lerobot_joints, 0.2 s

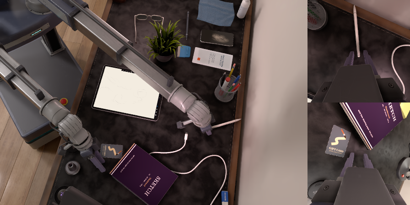R joints -15 103 137 0 -61 -55, 779 27 32, 47 13 -87, 84 -37 40, 30. L joints 15 217 214 -17 -80 61, 877 457 16, 9 32 -94, 96 -28 0, 30. Torso joints 492. Camera 1117 -27 1274, -33 26 -91, 55 83 4
{"right_j1.pos": -15.0, "right_j2.pos": 102.5, "right_j3.pos": 136.5, "right_j4.pos": 0.1, "right_j5.pos": -60.9, "right_j6.pos": -55.0, "right_grip.pos": 37, "left_j1.pos": 14.7, "left_j2.pos": 216.9, "left_j3.pos": 214.0, "left_j4.pos": -16.8, "left_j5.pos": -80.1, "left_j6.pos": 60.8, "left_grip.pos": 37, "t1.pos": 491.8}

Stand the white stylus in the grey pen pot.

{"right_j1.pos": -15.0, "right_j2.pos": 102.6, "right_j3.pos": 136.5, "right_j4.pos": 0.1, "right_j5.pos": -60.9, "right_j6.pos": -55.0, "right_grip.pos": 37, "left_j1.pos": 15.2, "left_j2.pos": 218.3, "left_j3.pos": 215.4, "left_j4.pos": -15.2, "left_j5.pos": -80.7, "left_j6.pos": 60.1, "left_grip.pos": 37, "t1.pos": 491.8}
